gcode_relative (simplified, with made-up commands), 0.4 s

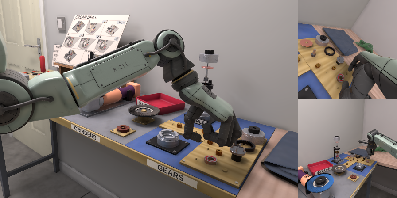R 480 -333 50, 1 0 -100, 17 -98 0, 23, tips 22 27 129, 23 86 130, 8 52 90, -13 48 80. Base. Camera -44 -458 324, 83 48 -30, 51 -86 5

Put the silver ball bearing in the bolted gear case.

G91 G1 X-2.4 Y-5.8 Z1.0 A0.1 B0.0 C-10.1 S23.0
